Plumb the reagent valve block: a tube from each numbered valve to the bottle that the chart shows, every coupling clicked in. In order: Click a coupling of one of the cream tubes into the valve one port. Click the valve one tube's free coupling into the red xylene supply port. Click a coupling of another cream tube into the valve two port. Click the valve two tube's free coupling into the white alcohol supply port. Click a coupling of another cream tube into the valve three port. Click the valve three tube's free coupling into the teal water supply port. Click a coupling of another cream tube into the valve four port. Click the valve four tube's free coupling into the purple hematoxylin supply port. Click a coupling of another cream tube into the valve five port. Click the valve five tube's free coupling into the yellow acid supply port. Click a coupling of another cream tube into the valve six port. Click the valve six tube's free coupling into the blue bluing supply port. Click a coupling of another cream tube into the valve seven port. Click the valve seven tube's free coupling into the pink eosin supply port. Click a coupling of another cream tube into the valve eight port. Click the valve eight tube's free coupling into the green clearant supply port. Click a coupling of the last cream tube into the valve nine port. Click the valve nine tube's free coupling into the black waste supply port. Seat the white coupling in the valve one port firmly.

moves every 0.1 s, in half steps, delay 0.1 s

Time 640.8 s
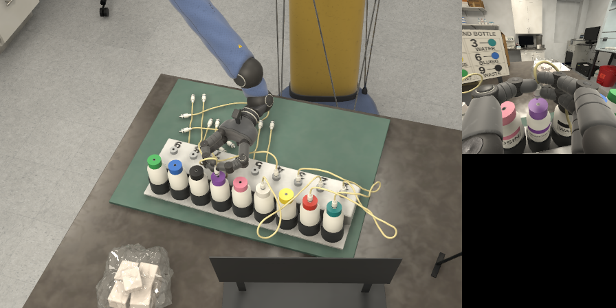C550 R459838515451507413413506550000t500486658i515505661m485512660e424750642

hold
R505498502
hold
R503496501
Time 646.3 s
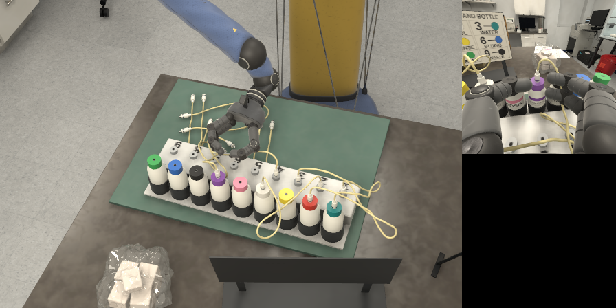C550 R467839530455524414412503547022t500477658i515522660m485522660e408764653

R519474564519468474500e420432583
R516480561526466475500
R516488561532468478500
R512502562539474485500
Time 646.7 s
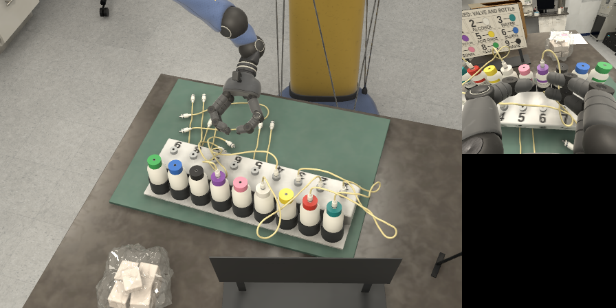C550 R472835546479542412405514529022t500477658i515522660m485522660e393753670

R509518561547484493500e488466523
R506538554549498498500e524460474
R506554545550508505500
R504570533546514506500
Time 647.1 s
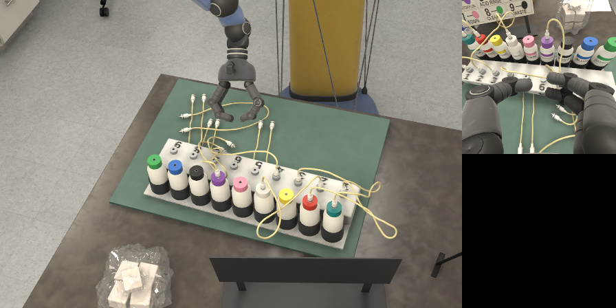C550 R474840559492568427403513522022t500477658i515522660m485522660e390746674

R503578523542518506500
R502578514530514504500
R502570510516506502500e526526469
R500556509e511528484
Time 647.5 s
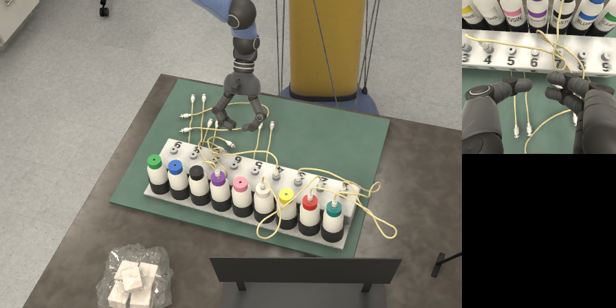C550 R473858565484585450406502534022t500477658i515522660m485522660e401747661

R502538505e508524488
R503522503
hold
hold
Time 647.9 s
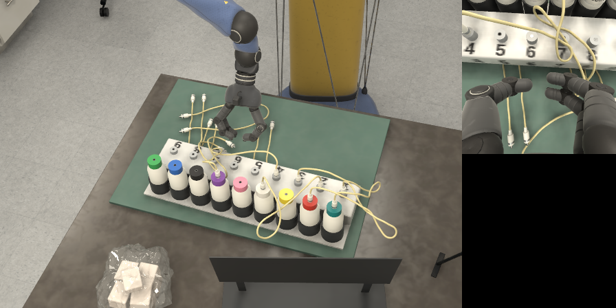C550 R474868565483586452406501535022t500477658i515522660m485522660e403751659

hold
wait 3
R501498502
hold
R501496502
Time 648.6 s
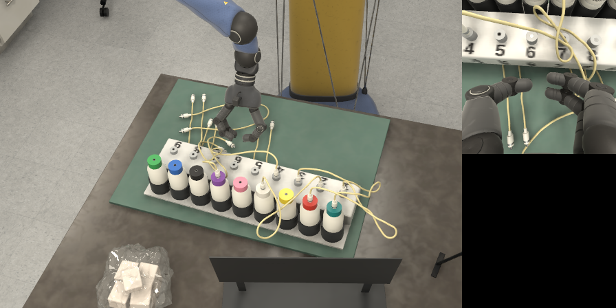C550 R473868565483586452406501534022t500477658i515522660m485522660e403751659

hold
hold
R499518494
R495536485
R494538481
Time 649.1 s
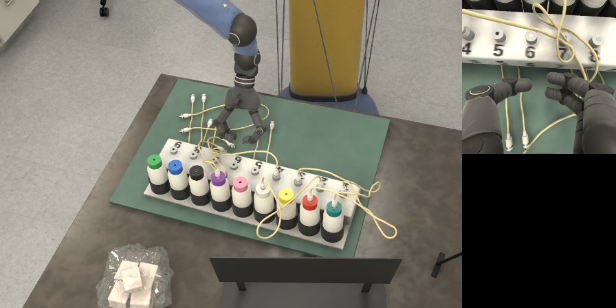C550 R472872563483587453406501535022t500477658i515522660m485522660e403753658

R496526480
R496512482
R495504483
R493498483
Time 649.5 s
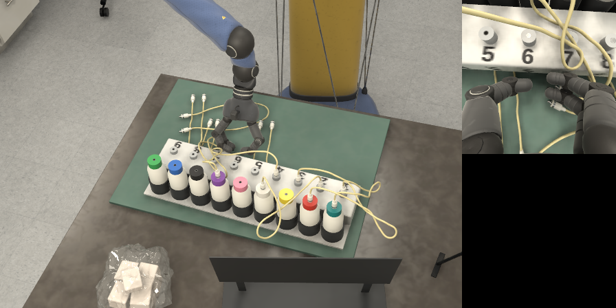C550 R471876559483587453406501535022t500477658i515522660m485522660e404756657

R492496486498496501500
R488494477498494501500i500501502
R482494469500492500500i500501503
R480492465500490500500i500502504
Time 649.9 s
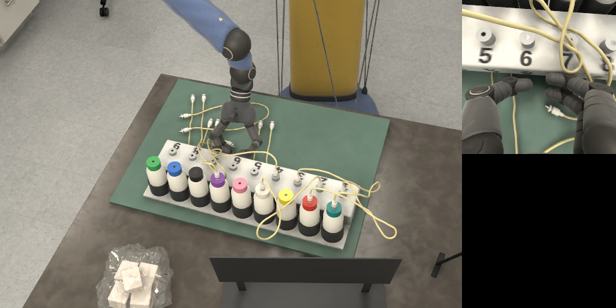C550 R468877557484586452405500532022t500477658i515521658m485522660e403757658

R485492465500490500500
R488494468500492500500
R492494473500492500500i500500504
R498494479
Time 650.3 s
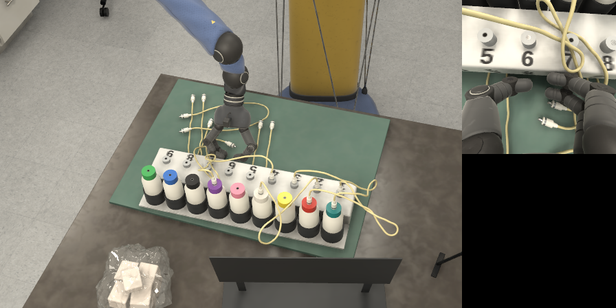C550 R465877553486586451404500528023t500477658i515523658m485522660e402757659

R501494487i500499504
R506492498i500499504
R509488511i500499504
R513478529e490486511
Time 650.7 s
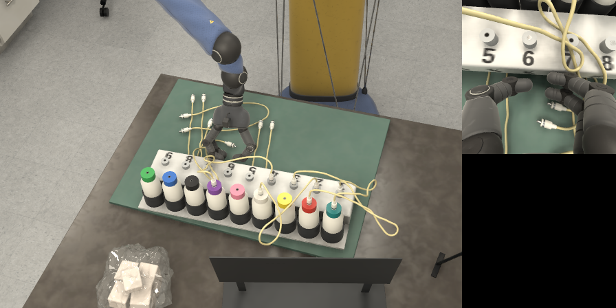C550 R466876553487586451403500526022t500477658i515523662m485522660e401756660

R514466548i500499499e483478521
R517448558i500499498e480474524
R515442555
R511462535i500500498
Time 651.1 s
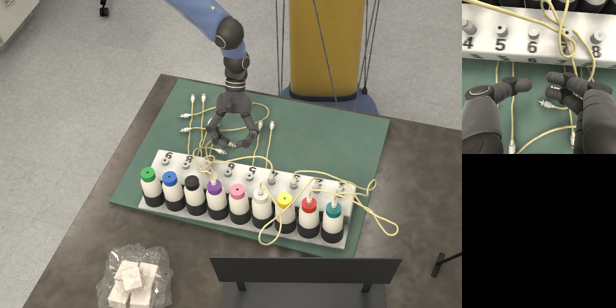C550 R468868562488586451403501525022t500477658i515521661m485522660e398752663

R505486511i500500499
hold
hold
R502486506502510495500t500498500i500502500m500502500
